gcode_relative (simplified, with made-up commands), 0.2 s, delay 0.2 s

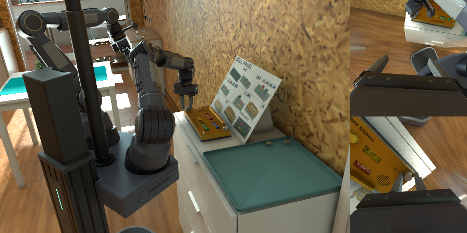R 540 68 862, -1 0 -100, -29 96 0, 31. L 336 213 1123, 27 -15 -95, -50 -86 0, 110. Base. Camera -556 -874 1493, 66 62 -43, 66 -75 -7

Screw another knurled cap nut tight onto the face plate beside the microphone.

T1 G91 G1 X0.1 Y-0.9 Z0.3 A0.0 B0.1 C12.4 S31.0
